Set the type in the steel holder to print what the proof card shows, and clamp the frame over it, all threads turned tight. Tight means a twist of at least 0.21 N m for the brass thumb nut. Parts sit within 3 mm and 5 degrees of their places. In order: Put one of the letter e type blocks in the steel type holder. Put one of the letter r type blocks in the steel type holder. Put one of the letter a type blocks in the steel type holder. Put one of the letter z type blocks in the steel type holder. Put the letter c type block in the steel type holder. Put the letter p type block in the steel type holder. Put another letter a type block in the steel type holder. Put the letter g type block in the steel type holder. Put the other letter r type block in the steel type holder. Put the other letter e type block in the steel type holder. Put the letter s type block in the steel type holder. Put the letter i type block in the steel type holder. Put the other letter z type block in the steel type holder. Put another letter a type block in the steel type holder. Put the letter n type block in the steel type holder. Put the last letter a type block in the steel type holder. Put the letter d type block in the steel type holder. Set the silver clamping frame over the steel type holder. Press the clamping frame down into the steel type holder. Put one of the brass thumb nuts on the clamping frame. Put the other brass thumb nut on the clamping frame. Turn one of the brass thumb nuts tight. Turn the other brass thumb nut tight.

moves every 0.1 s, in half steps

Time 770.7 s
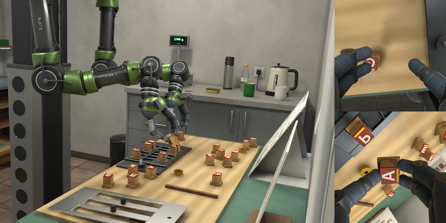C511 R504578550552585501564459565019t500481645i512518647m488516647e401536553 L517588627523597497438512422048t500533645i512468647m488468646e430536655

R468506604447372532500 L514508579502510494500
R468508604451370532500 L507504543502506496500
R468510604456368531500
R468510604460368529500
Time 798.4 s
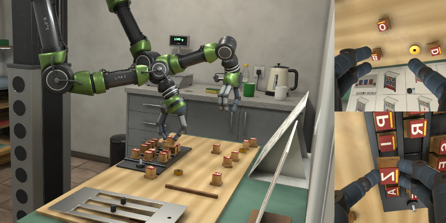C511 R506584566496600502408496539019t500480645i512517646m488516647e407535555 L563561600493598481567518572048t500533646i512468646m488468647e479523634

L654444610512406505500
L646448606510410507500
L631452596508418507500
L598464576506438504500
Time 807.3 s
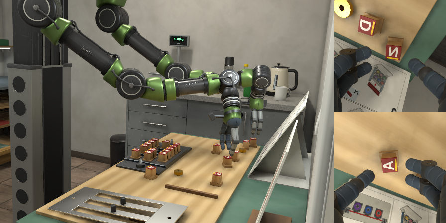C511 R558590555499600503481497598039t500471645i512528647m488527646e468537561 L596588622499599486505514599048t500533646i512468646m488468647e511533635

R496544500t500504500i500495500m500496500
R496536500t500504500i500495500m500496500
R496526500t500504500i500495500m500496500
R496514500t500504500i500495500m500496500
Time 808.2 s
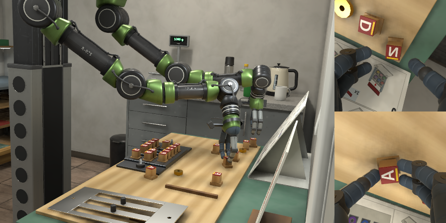C511 R558597555499600503481497598022t500479645i512517647m488518647e468537561 L596588622499599486505514599048t500533646i512468646m488468647e511533635

Rt500506498i500495498m500496499
Rt500511496i500492496m500493497
Rt500513495i500490496m500491496
R496498498m500491497
Rt500512496
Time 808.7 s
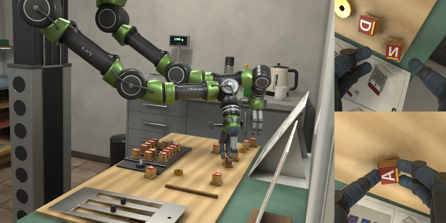C511 R558597555499600503481497598019t500481644i512516646m488517646e468537561 L596588622499599486505514599048t500533646i512468646m488468647e511533635

hold
hold
R496488498
R496474498
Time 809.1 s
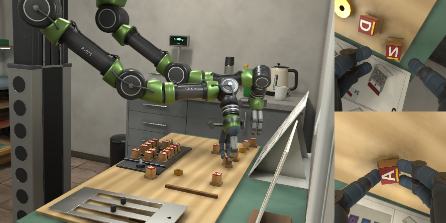C511 R557596555499600503481497598019t500481644i512516646m488517646e468537561 L596588622499599486505514599048t500533646i512468646m488468647e511533635

R496452498
R494434500
R484432501500494500500
R464440503500488500500
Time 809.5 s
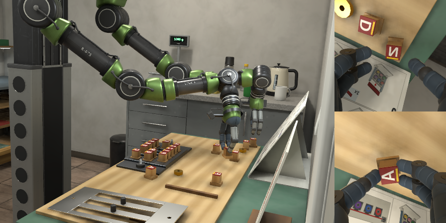C511 R557588555499600503481497598019t500481644i512516646m488517646e468538561 L596588622499599486505514599048t500533646i512468646m488468647e511533635

R425456508500474500500
R387468511500460500500
R350478515500448500500
R324482516500438502500
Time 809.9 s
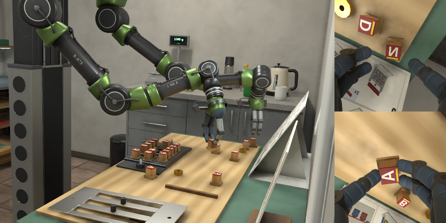C511 R540582557499600503460497591019t500481644i512516646m488517646e454551560 L596588622499599486505514599048t500533646i512468646m488468647e511533635

R308488519500432502500
R302494519500430502500
R300502521500428502500
R302506521500428502500
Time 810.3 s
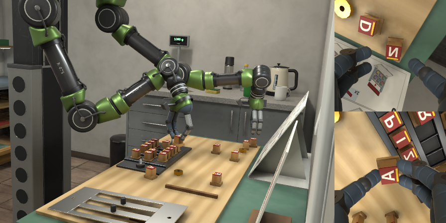C511 R509581561498600502429497570019t500481644i512516646m488517646e428567559 L596588622499599486505514599048t500533646i512468646m488468647e512533635

R310512519500430502500
R324514518500436502500
R361512513500450502500
R405508509502466500500
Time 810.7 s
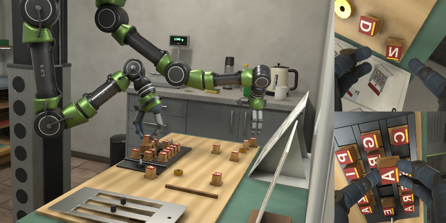C511 R483583564497600501410497543019t500481644i512516646m488517646e400573554 L596588622499599486505514599048t500533646i512468646m488468647e512533635

R448504504502480500500
hold
R490502501
hold
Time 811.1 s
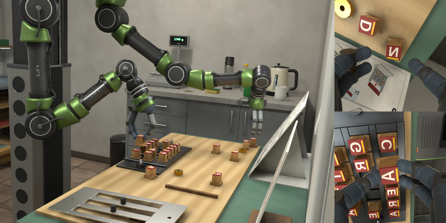C511 R479584564497600501407497538019t500481644i512516646m488517646e393574552 L596588622499599486505514599048t500533646i512468646m488468647e512533635

hold
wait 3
R500500502
hold
hold
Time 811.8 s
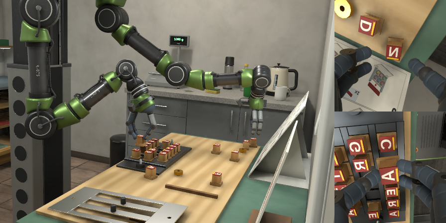C511 R479584564497600501407497538019t500481644i512516646m488517646e393574552 L596588622499599486505514599048t500533646i512468646m488468647e512533635

hold
hold
R498516502502504502500 L496514500t500495500i500505500m500505500
R496534502504506502500 L496532500
R496544500 L496544500t500495500i500505500m500505500
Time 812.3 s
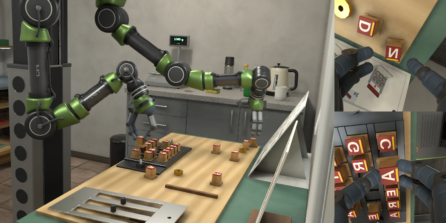C511 R479586565496600502408496539019t500481644i512516646m488517646e393574552 L596590622499599486505514599042t500530646i512471646m488471647e512533635

R496546500502504500500 L498544500t500495500i500505500m500505500
R498538500 L498534500t500495500i500505500m500505500
R498532500 L498524500t500495500i500505500m500505500
R498524500 Lt500495500i500505500m500505500
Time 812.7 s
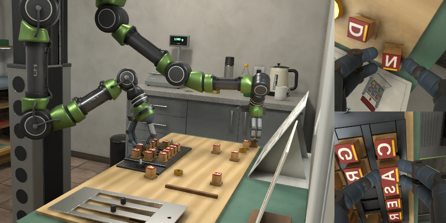C511 R479592565496600503409495540019t500481644i512516646m488517646e390573551 L596596622499599486505514599032t500524646i512476646m488476647e512532635

R498520500 Lt500495500i500505500m500505500
Lt500495500i500505500m500505500
R498506500 Lt500495500i500505500m500505500
Lt500499500i500501500m500501500
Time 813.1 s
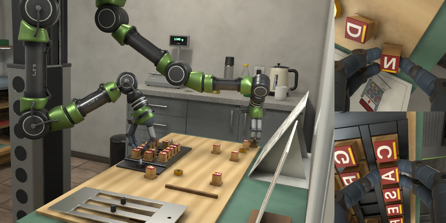C511 R479595565496600503409495541019t500481644i512516646m488517646e388573551 L596597622499599486505514599022t500520646i512481647m488481647e512532635

Lt500494497i500503498m500504498
Lt500489495i500507497m500508497
Lt500486494i500510496m500510496
Lt500488495i500510497
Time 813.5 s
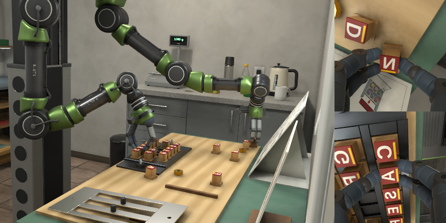C511 R479595565496600503409495541019t500481644i512516646m488517646e388573551 L596597622499599486505514599019t500518645i512481646m488481646e512532635

hold
Rt500511497m500490497 L498498502t500489496m500510497
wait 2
Rt500505498i500495498m500495498 L498486500
R498498500t500500499i500499500m500500499 L498474500
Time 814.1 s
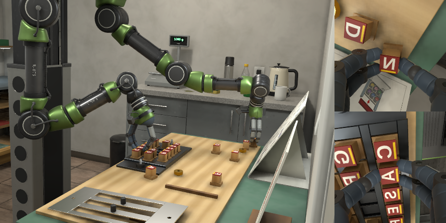C511 R479595565496600503409495541019t500481645i512517646m488517646e388573551 L596597622499599486505514599019t500518645i512481646m488482646e512532635

R498490500t500499500i500501500m500502500 L498452500
R498478500t500498500i500503500m500503500 L496436500500500498500
R498462496t500497500i500504500m500504500 L488430497499494492500
R501452488500502500500t500491500i500510500m500508500 L479438492495486482500
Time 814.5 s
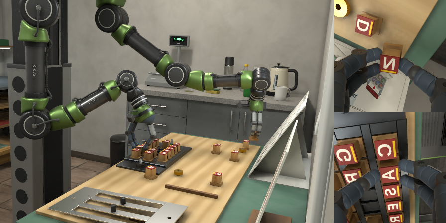C511 R479593564496600503409495540025t500478645i512520646m488520646e389573551 L596589622501599486505514599019t500518645i512481646m488482646e511534635

R507456464500504500500t500489500i500513500m500512500 L459456483489474465500
R515466441498508500500t500492501 L444468476482462450500
R523476413498512500500t500496501 L426476470472452442500
R534484376498516500500 L407478463457440432500
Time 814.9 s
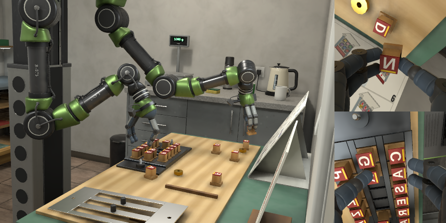C511 R481587559496600503410495543046t500468645i512531647m488531646e393574552 L591583620521596481494521598019t500518645i512481646m488482646e497550637

R544490341498520500500t500499500 L389478455441428429500
R548502323496522500500 L370476444421420436500
R548510325496522498500 L356476439406416449500
R535514362496518498500 L345478432392416474500
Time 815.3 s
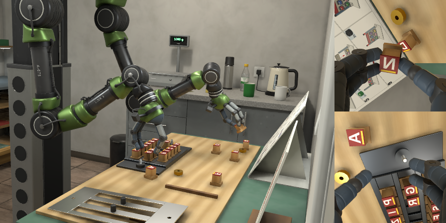C511 R488586532496600503416495553048t500467645i512532646m488532646e402573551 L572579611567568469471562572019t500518645i512481646m488482646e467568643

R523510408496512498500 L339484427384420497500
R510506453 L339488425382424525500
R506502480 L339496425386426547500
R500500494498502500500 L343500424398426570500
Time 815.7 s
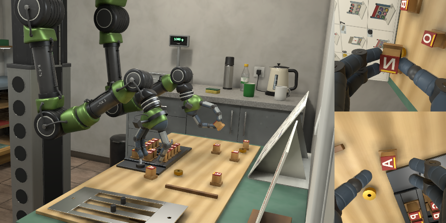C511 R491588520497600502418496558048t500467645i512532646m488532646e406573549 L548576599579550465448585506019t500518645i512481646m488482646e444573651

L347506424415426588500
L353512424436422601500
L359516425455420609500
L365520425479414611500
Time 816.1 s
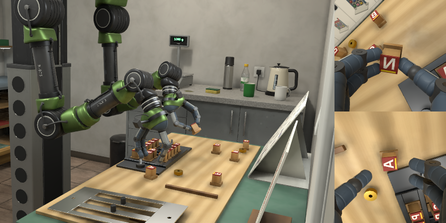C511 R491588519497600501419497558048t500467645i512532646m488532646e406573549 L524578588562573472426543449019t500518645i512481646m488482646e440574652

L371522428502408606500
L379522430521408596500
L391522435532412581500
L416516449532432559500
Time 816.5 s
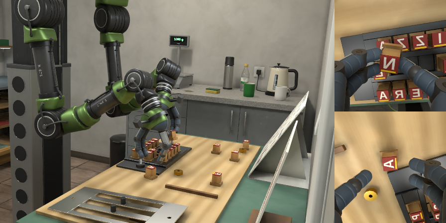C511 R491588520497600501419497558048t500467645i512532646m488532646e406573549 L504583578522597499446512417019t500518645i512481646m488482646e448572644

L442510467523454536500
L469504484515474519500
hold
hold
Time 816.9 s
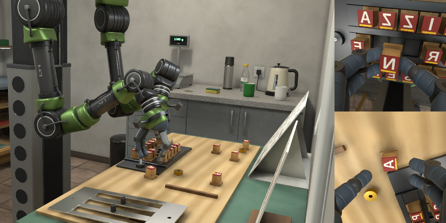C511 R491588519497600501419497558048t500467645i512532646m488532646e406573549 L496584574505599513462514409019t500518645i512481646m488482646e451571638

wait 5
R500498502
L500500502
hold
hold
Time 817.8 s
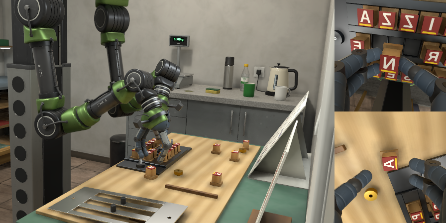C511 R491588520497600502419497558048t500467645i512532646m488532646e406573549 L497585574505599513462514409019t500518645i512481646m488482646e451571638

R498516502t500505500i500495500m500496500 L498518502
R496532504502500498500 L496534500502500500500
R496542504t500505500i500495500m500496500 L496546500
R496542502t500505500i500495500m500496500 L496544500
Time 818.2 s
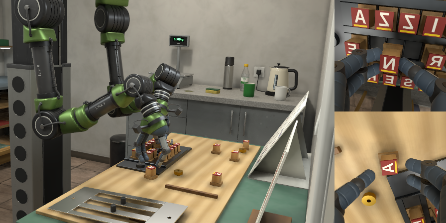C511 R491592520497600502419496558039t500472645i512527646m488528646e404573550 L496590574505599514462515409019t500518645i512481646m488482646e450572639

R498534502t500505500i500495500m500496500 L498538502
R498526502t500505500i500495500m500496500 L498530502
R500514502t500505500i500495500m500496500 L498524502t500490497m500511496
Rt500505500i500495500m500496500 L498520502
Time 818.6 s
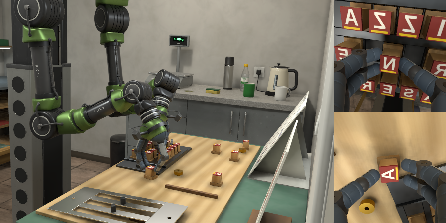C511 R491597520497600503419496558027t500478645i512522646m488524646e401573550 L496595574505599514462515409019t500518645i512482646m488482646e448572641

Rt500505500i500495500m500496500
Rt500505500i500495500m500496500
Rt500505500i500495500m500496500
Rt500499500i500501500m500499501
Rt500505498i500496498m500498499
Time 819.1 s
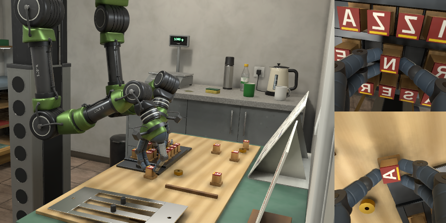C511 R491597520498600502419497558021t500481646i512519647m488521647e401573550 L496596574505599514462515409019t500518645i512482646m488482646e448572642

R498500500t500510496i500492497m500494498
Rt500514494i500489496m500491496
Rt500513495m500491497
hold
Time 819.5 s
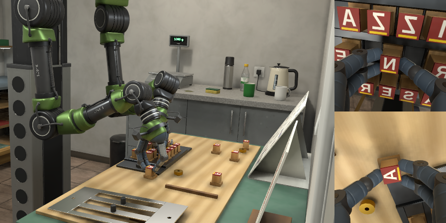C511 R491597520498600503419497558019t500483645i512518646m488520646e401573550 L496596574505599514462515409019t500518645i512482646m488482646e448572642

hold
hold
R498488500 Lt500494498i500505498m500505498
R498476500 L498498502t500501500i500501500m500501500
R498452500 L498490502t500502500i500499500m500499500
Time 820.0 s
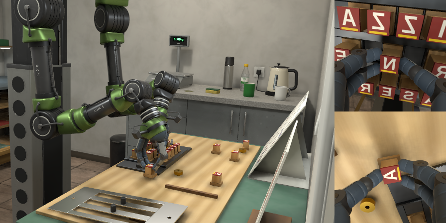C511 R491595520498600502419497558019t500483645i512518646m488520646e402573550 L496595574505599514462515409021t500519645i512481646m488481646e448572642

R500436504 L500478502t500503500i500497500m500497500
R499432516500498500500 L502462502t500503500i500496500m500496500
R499440536500494502500 L510450505t500508500i500492500m500492500
R500452578500488502500 L533456517498500498500t500511500i500489500m500489500
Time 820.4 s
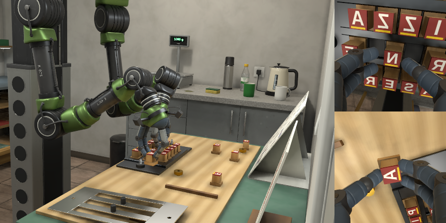C511 R491585523497600502418497557019t500483645i512518646m488520646e406573549 L497590575505599514462515409033t500526645i512475646m488475646e449572640

R503464621500484500500 L566466531496498498500
R504480659500478500500 L605478548492496497500t500506500
R504492679500476500500 L636482563490494497500
R504504679500476500500 L657484570490494497500
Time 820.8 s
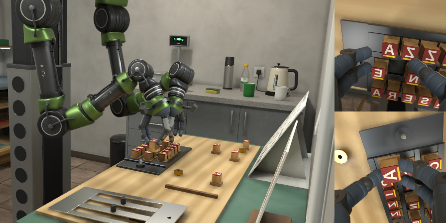C511 R492582546497600501412497547019t500483645i512518646m488520646e406573552 L514586581506599510464511407048t500533645i512468646m488468646e455570639

R503512665500478500500 L667486575492492497500
R502514627502482500500 L669490575494492498500
R500512584502488500500 L669494575496492500500
R499506544 L669498575496494500500
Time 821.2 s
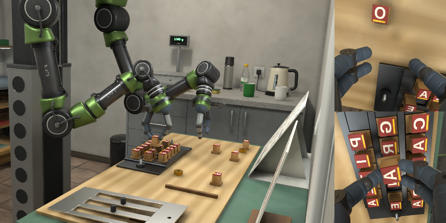C511 R493584566497600501408497539019t500483645i512518646m488520646e407573555 L541585593505600507468508406048t500534645i512468646m488468646e470566638

L669502575496494502500
L669506575496494502500
L667508575496492504500
L659510572496492504500
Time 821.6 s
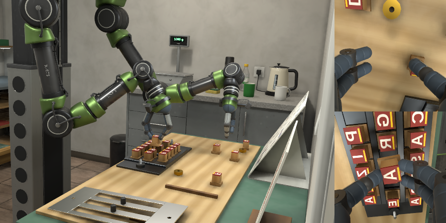C511 R493584567497600501408497538019t500483645i512518646m488520646e407573556 L568586604502600504471505404048t500534645i512468646m488468646e489556639

L643510565
L607508548498496502500
Rt500511496m500490497 L568504531
L533502515
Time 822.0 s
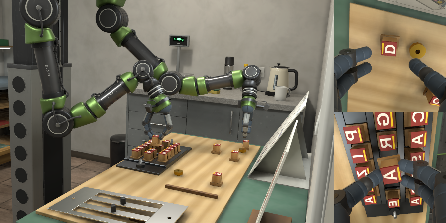C511 R493584567497600501408497538019t500483645i512518646m488520646e407573556 L585588612500600503473503404048t500534645i512468646m488468646e504544642

L514500505500498498500
hold
hold
R498500500
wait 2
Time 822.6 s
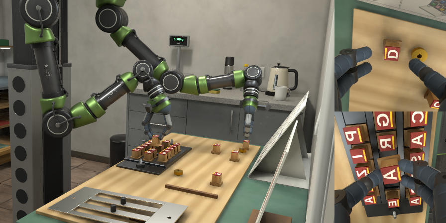C511 R493584567497600501408497538019t500483645i512518646m488520646e407573556 L587588612501600503474503403048t500534645i512468646m488468646e506542642

hold
L496496498
hold
L496496498
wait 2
R500502500502506500500 L496512500t500495500i500504500m500505500
R502506498502514502500 L494528500
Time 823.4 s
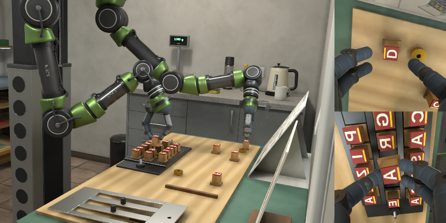C511 R493584567497600502408496540019t500483645i512518646m488520646e407573556 L586589612501600503474503403044t500531645i512470646m488470646e506542642

R502518498502516502500 L494540500t500495500i500504500
R500530498502514502500 L496542500t500495500i500504500m500504500
R500538498 L498536500t500495500i500504500m500504500
R498540500 L496524500t500495500i500504500m500504500
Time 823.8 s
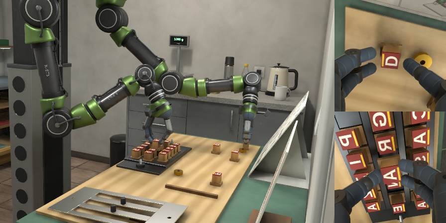C511 R494589567496600503411495546019t500483645i512518646m488520646e407573555 L586595612501600503474503403033t500525645i512474646m488475646e505543642

R498536500 L498514500t500495500i500504500m500504500
R496530500 Lt500495500i500504500m500504500
R496526500 Lt500495500i500504500m500504500
R498520500 Lt500495500i500504500m500504500
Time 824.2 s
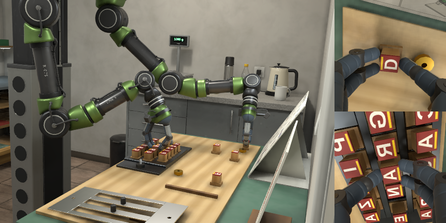C511 R494594567496600503411495546019t500483645i512518646m488520646e404573555 L586597612501600503474503403024t500520645i512478646m488479646e505543642

Lt500495500i500504500m500504500
R498506500 Lt500501500i500504500m500499500
L496498500t500496498i500502499m500503499
Lt500491496i500505498m500507498
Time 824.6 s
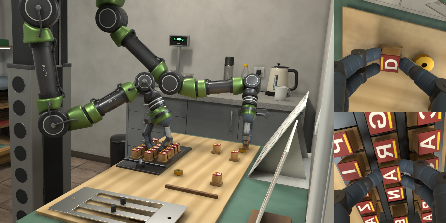C511 R494595567496600503411495546019t500483645i512518646m488520646e404573555 L586597612501600503474503403021t500518645i512480646m488480646e505543642

Lt500486495i500508497m500510497
hold
Rt500508498i500492498m500492498 L498496500i500509497
Rt500503499i500497499m500497499 L498488500t500489496
R498498500t500499500i500501500m500501500 L498474500
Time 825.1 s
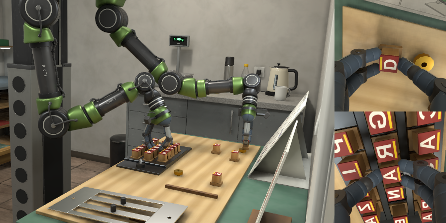C511 R494595567496600503411495546019t500483645i512518646m488520646e404573555 L586596612501600503474503403019t500517645i512480646m488481646e505543642

R498490500t500498500i500502500m500502500 L498452500
R498478500t500497500i500503500m500503500 L498434500500502498500
R496462496500502500500t500496500i500504500m500504500 L492432497498508494500
R495452488500506500500t500487500i500512500m500512500 L484438495497518484500
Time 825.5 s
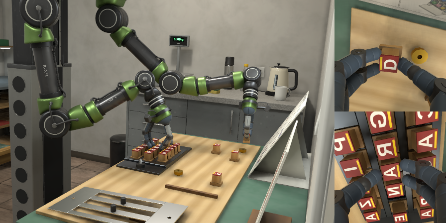C511 R494593567496600503412495546026t500479645i512522646m488523646e405573555 L586588612502600503473503404019t500517645i512480646m488481646e505543642

R489456455500518498500t500479500i500519500m500519500 L469454492495538463500
R482468416500532498500t500475500i500524500m500524500 L455466488495558441500
R472478369500552498500t500482500m500516500 L441474485498576424500
R467484333500566498500t500490500 L431476481503584412500
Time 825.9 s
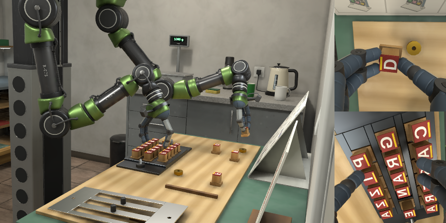C511 R492587557497600504419495559074t500454645i512545647m488546647e405573554 L581582610528596496451511414019t500517645i512480646m488481646e493554643

R463486311498576496500 L425478478513588407500
R461488300498580496500 L423478478523590406500
R460492296496582498500t500499500i500501500m500501500 L422480476537592409500
R458496296496582498500 L420482476551592416500
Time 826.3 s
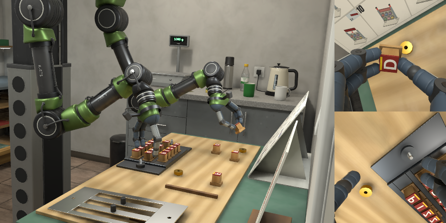C511 R486585527501600505450496587081t500451645i512548647m488548646e404573551 L571579607567572480431549447019t500517645i512480646m488481646e470567646

R458500296496582498500 L416484473566592429500
R460502296496582498500 L412488471579590440500
R460506296494582498500 L412490471588588449500
R460508296494582500500 L410494469592588455500
